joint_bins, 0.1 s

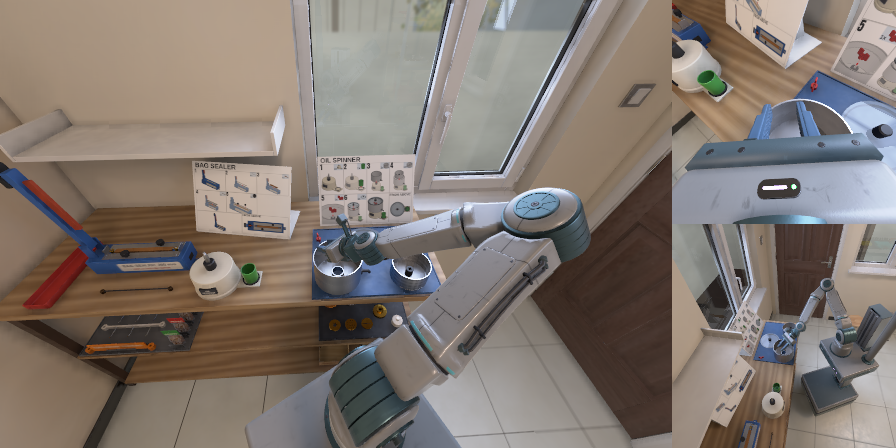R joints 93 57 68 140 7 -19 105, 497 -150 973, 79 19 -58, 23 -97 0, 35. Torso joints 570. Base. Head -31 43. Camera -5 107 1587, 63 -38 -68, -51 -86 0

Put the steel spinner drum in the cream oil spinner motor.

136 129 126 125 127 134 126 81 128 128 128 128 128 128
